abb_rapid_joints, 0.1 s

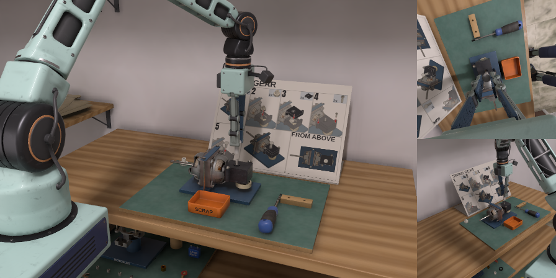R joints 1 38 -35 86 23 63 53, 531 -229 178, 0 -1 -100, -100 6 0, 20. Torso joints 399. Base. Camera -453 -464 533, 90 29 -34, 30 -95 0
MoveAbsJ [1.2,38.5,-34.7,85.7,22.8,63.0,53.3], vmax, fine, tool0;
g_MoveTo 20.3;
Set_torso [399.0];
Set_base [0.0,0.0,0.0];

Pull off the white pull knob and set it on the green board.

MoveAbsJ [3.7,39.0,-34.4,85.7,23.1,62.5,50.8], vmax, fine, tool0;
g_MoveTo 0.3;
Set_base [-0.1,0.0,0.0];
